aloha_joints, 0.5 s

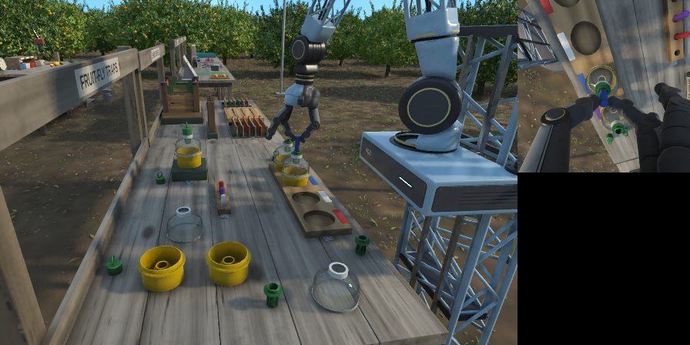R joints 36 9 -15 141 9 28 -39, 322 -298 195, 5 -1 -100, 94 -33 5, 11, tips 0 -18 176, 30 95 176, 0 16 178, -30 95 176. Torso joints 544. Base. Camera 570 778 518, -10 -92 -39, -99 10 1
[0.621, 0.159, -0.263, 2.467, 0.152, 0.488, -0.679, 0.07, 0.000, -0.018, 0.176, 0.030, 0.095, 0.176, 0.000, 0.016, 0.178, -0.030, 0.095, 0.176, 0.544, 0.000, 0.000, 0.000]

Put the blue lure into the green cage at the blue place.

[0.654, 0.234, -0.233, 2.485, 0.219, 0.397, -0.746, 0.00, 0.000, -0.014, 0.174, 0.030, 0.095, 0.176, 0.000, 0.011, 0.176, -0.030, 0.095, 0.177, 0.544, 0.000, 0.000, 0.000]
